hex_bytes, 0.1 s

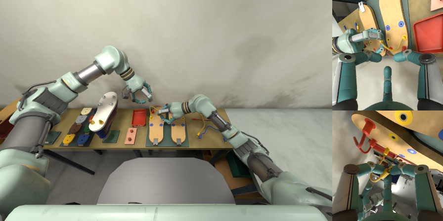R -37 489 393, -84 52 14, -15 3 -99, 12, tips 0 -16 133, 11 7 132, -11 7 133. L -91 402 421, 47 88 -8, -87 44 -24, 29, tips 0 23 133, 19 -11 132, -20 -11 133. Base. Head 0 49. Camera 582, 0 75 66, 100 0 0

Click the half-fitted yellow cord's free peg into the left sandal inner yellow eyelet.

8068058027FE7F47F8FFF800800800800800800800800800800800800800800800CAF800800800800800800800800800800800800800800
